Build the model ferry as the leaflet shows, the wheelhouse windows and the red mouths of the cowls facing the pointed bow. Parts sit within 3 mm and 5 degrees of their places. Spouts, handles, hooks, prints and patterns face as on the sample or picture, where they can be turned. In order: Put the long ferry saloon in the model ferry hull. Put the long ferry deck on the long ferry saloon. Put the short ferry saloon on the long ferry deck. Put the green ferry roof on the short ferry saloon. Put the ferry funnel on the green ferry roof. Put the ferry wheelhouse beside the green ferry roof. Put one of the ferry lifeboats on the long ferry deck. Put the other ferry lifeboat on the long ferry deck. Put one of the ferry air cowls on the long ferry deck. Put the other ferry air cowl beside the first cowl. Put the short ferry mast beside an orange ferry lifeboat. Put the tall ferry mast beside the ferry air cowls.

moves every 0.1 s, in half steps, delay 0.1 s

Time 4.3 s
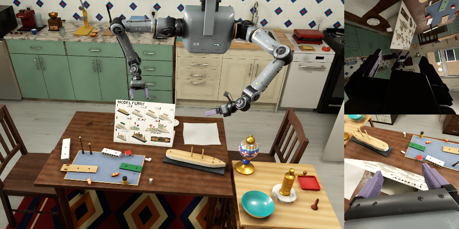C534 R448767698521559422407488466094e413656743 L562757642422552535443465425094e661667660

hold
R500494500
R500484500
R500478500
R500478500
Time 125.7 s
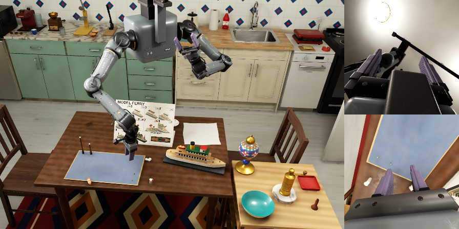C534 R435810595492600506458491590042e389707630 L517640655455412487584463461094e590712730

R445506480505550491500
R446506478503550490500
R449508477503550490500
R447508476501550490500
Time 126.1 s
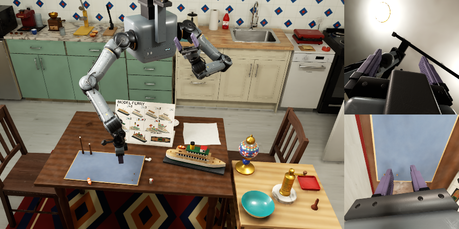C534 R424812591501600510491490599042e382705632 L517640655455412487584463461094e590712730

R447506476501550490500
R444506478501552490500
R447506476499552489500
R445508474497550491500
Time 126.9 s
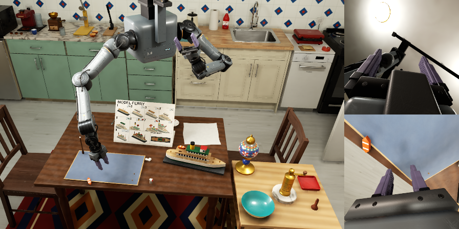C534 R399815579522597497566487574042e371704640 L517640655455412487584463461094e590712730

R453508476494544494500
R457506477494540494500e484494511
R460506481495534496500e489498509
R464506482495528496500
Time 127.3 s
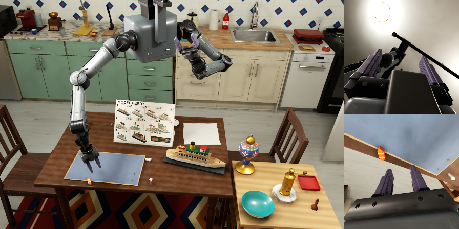C534 R389816574524596486585486551042e368704643 L517640655455412487584463461094e590712730

R467510485495524496500
R469512486496518499500
R474512489498510499500
R484510493
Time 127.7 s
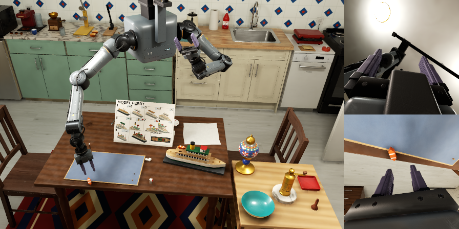C534 R383818571523595480591486540042e369706644 L517640655455412487584463461094e590712730

hold
R501502498
hold
R500500500
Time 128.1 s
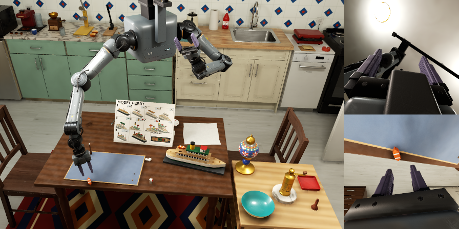C534 R381820570523595480591486539042e370707643 L517640655455411487584463461094e590712730

R499502502
R500510500e501510498 L500510500e500510500
R500526500e501526498 L500526500e500526500
R500538500e501538498 L500540500e500538500
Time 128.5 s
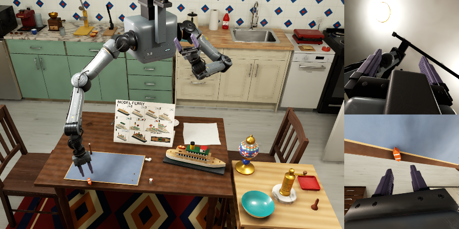C534 R381823570523595480591486539042e370710643 L517643655455411487584463461094e590715730

R500540500e500540500 L500540500e500540500
R500532500e498534499 L500532500e501536498
R500518500e497518501 L500518500e501520498
hold
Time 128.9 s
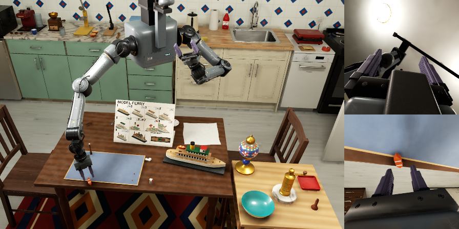C534 R381829570523595480591486539042e370717643 L517650655455411487584464461094e590722730

hold
hold
hold
R499514502503500499500 L500500500
R499528504
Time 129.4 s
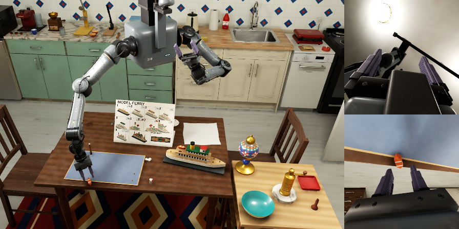C534 R381830570523595480591486539042e371718642 L517649655455411487584463461094e590722730

R501532503
R502530501
R500522500
R500512500
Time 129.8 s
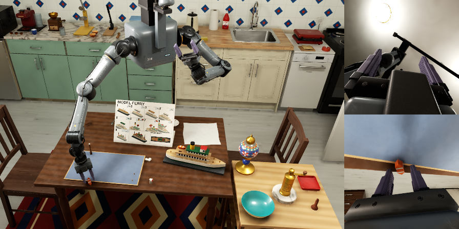C534 R381836571524595481591485539042e378722640 L517649655455411487584463461094e590722730

R498506499
hold
hold
hold
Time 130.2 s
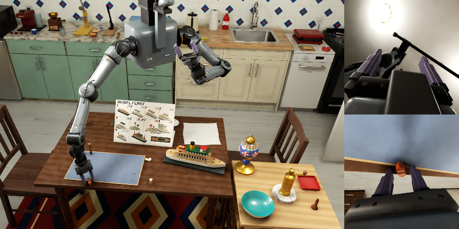C534 R381838571524595481591485539042e379723640 L517649655455411487584463461094e590722730

R499500502500500500460
R500500500500500500460
R500500500500500500460
hold
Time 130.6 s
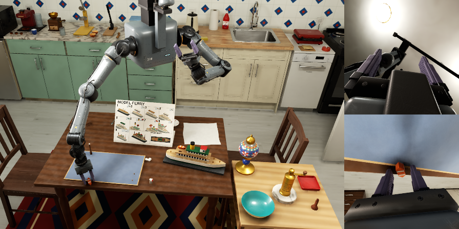C534 R381838571524595481591485539042e379723640 L517649655455411487584463461094e590722730

hold
R500500500500500500466
hold
hold
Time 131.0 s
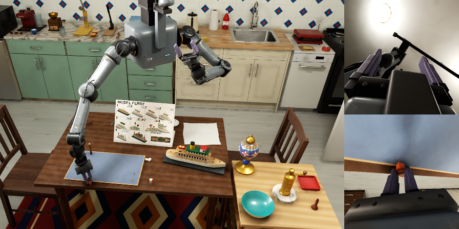C534 R381838571524595481591485539017e379723640 L517649655455411487584463461094e590722730

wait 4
R500496500 L500496500
R500482500e501482498 L500482500e500482500
R498466499e505466497 L500466500e500466500
R501458498e503458499 L500458500e500458500
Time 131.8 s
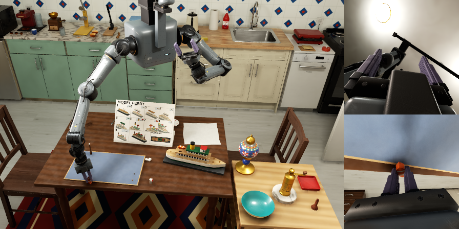C534 R381833571524595481591485539017e379719640 L517645655455411487584463461094e590718730

R502464501e503462499 L500464500e499462502
R499476502e503474499 L500476500e499474502
hold
hold
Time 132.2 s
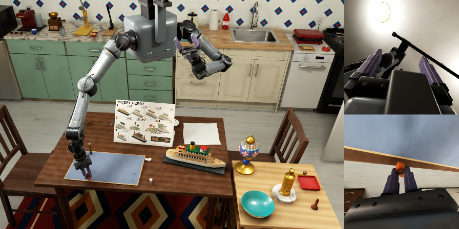C534 R381828571524595481591485539017e379713640 L517640655455412487584463461094e590712730

hold
R498498499
hold
R506498502
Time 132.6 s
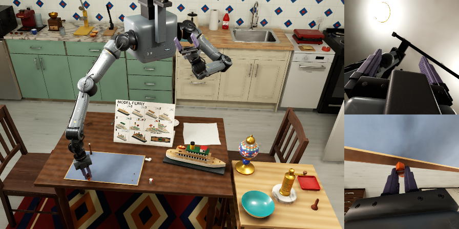C534 R381828571524595481591485539017e379713640 L517640655455411487584463461094e590713730

R521498507
R542494514498496499500
R562490522496490499500
R579488528496486501500
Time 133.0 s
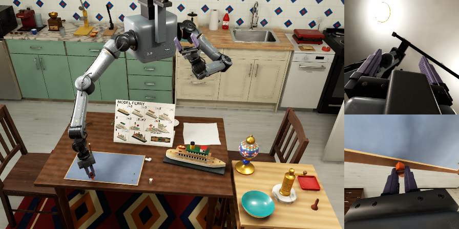C534 R390827574525595481589486543017e373711644 L517640655455412487584463461094e590713730

R593486530494482500500
R603484534494480498500
R604484536494480498500
R605484534492480499500
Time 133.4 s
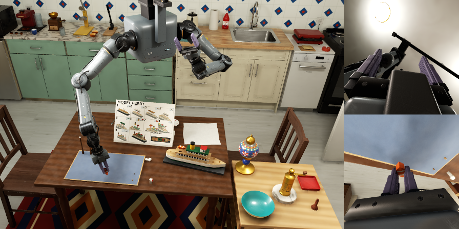C534 R411823581527594480582488556017e368710647 L517640655455411487584463461094e590713730

R606486535492480499500
R606486537494480498500
R604484536494480498500
R602484535494480498500
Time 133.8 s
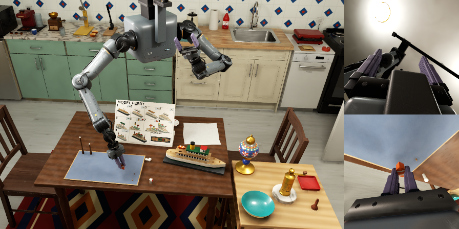C534 R435820589531593479573491568017e370712648 L517640655455411487584463461094e590713730

R605486534494480498500
R605484534493480496500e528520490
R604484536493480496500
R602484535494480498500
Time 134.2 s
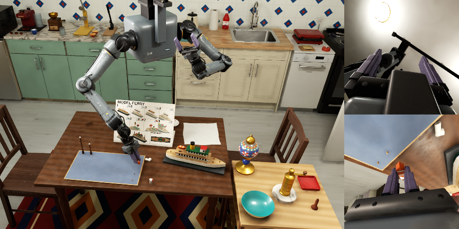C534 R458817597536591480561493579017e376717647 L517640655455411487584463461094e590713730

R604486536494480498500
R606486537493480496500
R605484534493480496500
R604484536495480496500
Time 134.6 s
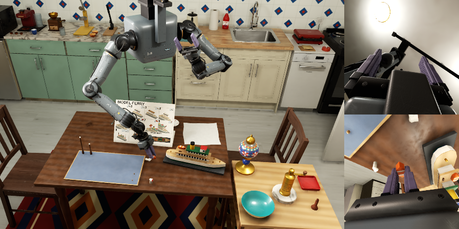C534 R481813605541589481548496588017e386724646 L517640655456411487584464461094e590713730

R602484535495480496500
R596486534495482496500
R587488530495484496500e556516491
R577492527497486497500
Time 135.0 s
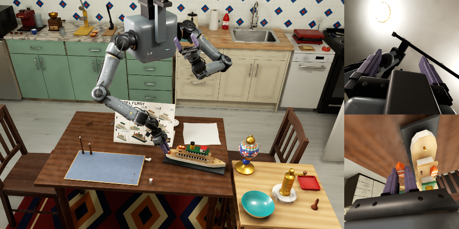C534 R502810613546587484535498594017e399729644 L517640655455411487584463461094e590713730

R567494522497488497500
R556496521497490497500
R543500516498494499500
R534504511500496500500
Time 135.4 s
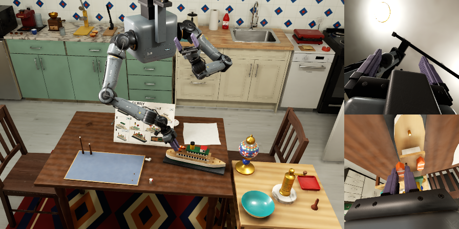C534 R515809617549586486528500596017e408732644 L517640655455411487584463461094e590713730

R523508507
R511508504
hold
R500502500
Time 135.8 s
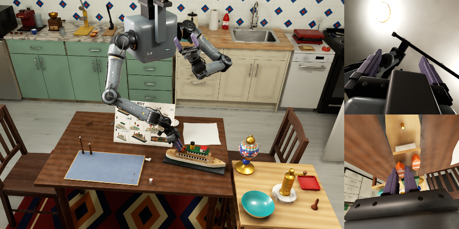C534 R518811618549586486527500596017e411733644 L517640655455411487584463461094e590713730

hold
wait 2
R500500500498500499500
R500506500
R499510502498498499500
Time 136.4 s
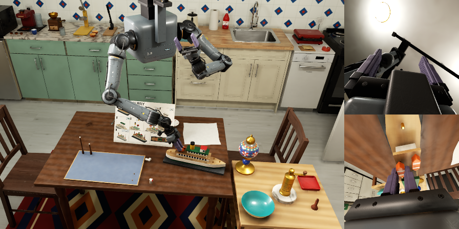C534 R518812618549586486527500596017e411733645 L517640655455411487584463461094e590713730

R501510503
R500510500
R500510500
R500510500
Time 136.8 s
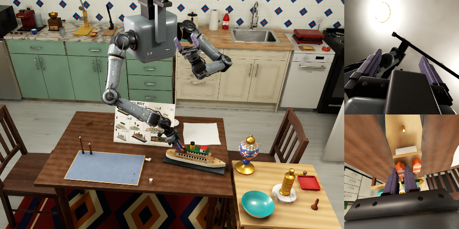C534 R518814618549586486526501596017e412733645 L517640655455411487584463461094e590713730

R500510500
R500508500
R500500500
hold
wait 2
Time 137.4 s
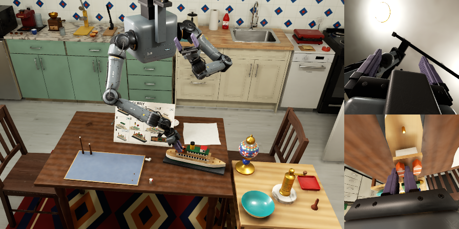C534 R519814618549586486526501596017e412734645 L517640655455411487584463461094e590713730

hold
hold
R500500500500500500510
R498500499500500500504
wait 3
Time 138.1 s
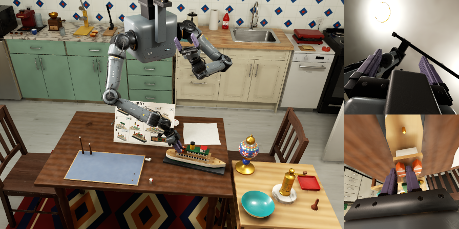C534 R518814618549586486526501596021e412733645 L517640655455411487584463461094e590713730

hold
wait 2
R500484500
R500464500
R501442498
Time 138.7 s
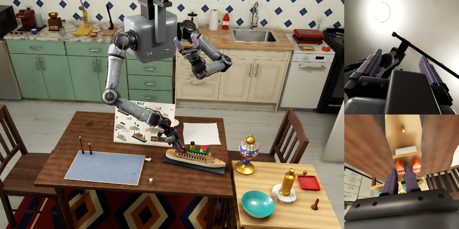C534 R518811618549586486527501596021e411733645 L517640655455412487584463461094e590713730

R500430500
R500428500
R500434500
R502446501
